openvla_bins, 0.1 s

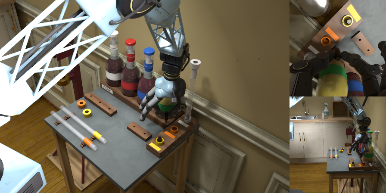R 87 63 1196, -5 77 64, -100 -3 -4, 11, tips 0 -18 176, 30 96 175, 0 16 178, -30 99 175. Camera 935, 1 -77 -63

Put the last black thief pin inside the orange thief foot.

133 132 130 128 128 128 0 128 128 128 128 128 128 128 128 128 128 128 128
